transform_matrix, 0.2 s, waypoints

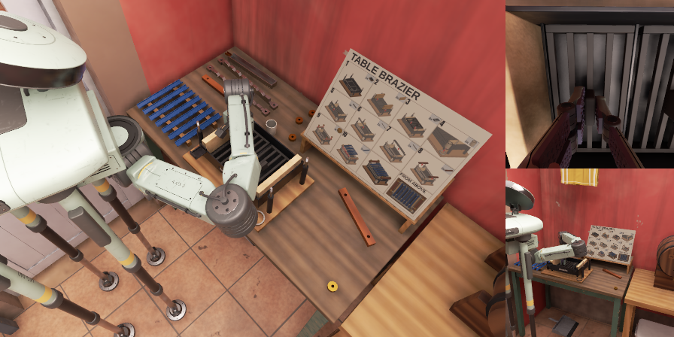R 564 14 76, 0 0 -100, 27 -96 0, 12. Base. Camera 281 -621 1022, 25 48 -84, 89 -46 0
matrix: 0.962 0.272 0.000 0.564 0.272 -0.962 -0.001 0.014 0.000 0.001 -1.000 0.076; gripper: 0.012
base: 0.000 0.000 0.000

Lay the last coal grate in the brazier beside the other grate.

matrix: 0.963 0.271 0.000 0.564 0.271 -0.963 -0.003 0.014 0.000 0.003 -1.000 0.076; gripper: 0.027
